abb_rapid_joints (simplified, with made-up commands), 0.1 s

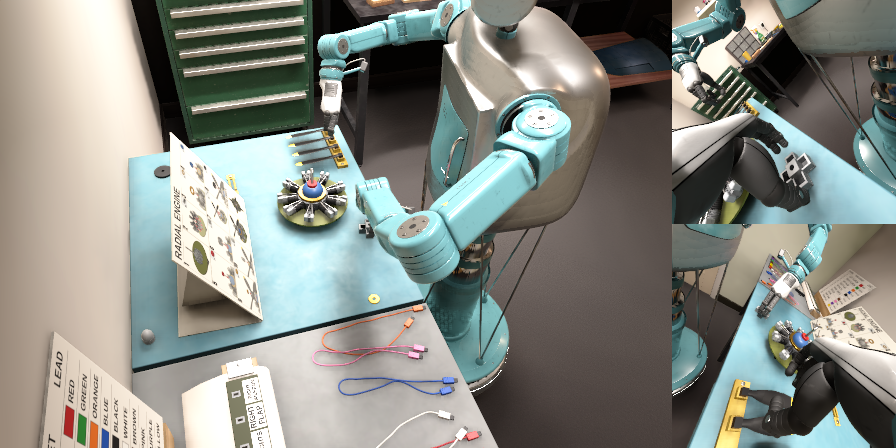R joints 26 62 -28 120 87 -68 -38, 377 -240 112, 0 0 -100, 26 97 0, 21, tips 17 21 107, 17 71 107, 6 44 74. L joints 82 39 -114 119 70 -31 -11, 310 51 36, 0 -2 -100, 7 100 -2, 65, tips 15 -7 124, 21 -86 125, 4 -87 125. Torso joints 336. Base. Camera 509 935 962, -9 -69 -72, -99 11 2
T_ROB_R: MoveAbsJ [26.3,62.3,-28.3,119.7,86.9,-68.3,-38.4], v10, fine, tool0;
T_ROB_R: g_MoveTo 21.1;
T_ROB_R: Set_thumb [17.4,21.5,107.0];
T_ROB_R: Set_index [17.0,71.5,106.9];
T_ROB_R: Set_middle [6.5,43.7,74.0];
T_ROB_L: MoveAbsJ [82.2,39.1,-113.8,119.5,70.5,-30.6,-11.2], v10, fine, tool0;
T_ROB_L: g_MoveTo 64.9;
T_ROB_L: Set_thumb [14.9,-6.7,124.3];
T_ROB_L: Set_index [21.4,-86.4,125.3];
T_ROB_L: Set_middle [3.8,-86.7,124.8];
Set_torso [335.6];
Set_base [0.0,0.0,0.0];

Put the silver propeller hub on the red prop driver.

T_ROB_R: g_MoveTo 21.6;
T_ROB_R: Set_thumb [17.4,21.4,106.9];
T_ROB_R: Set_middle [6.5,43.7,74.1];
T_ROB_L: MoveAbsJ [80.3,38.4,-114.3,117.5,69.2,-29.4,-11.9], v100, fine, tool0;
T_ROB_L: g_MoveTo 65.4;
T_ROB_L: Set_thumb [15.0,-6.3,124.3];
T_ROB_L: Set_index [21.4,-86.6,125.3];
T_ROB_L: Set_middle [3.8,-86.4,124.9];
Set_base [0.1,-0.2,0.0];
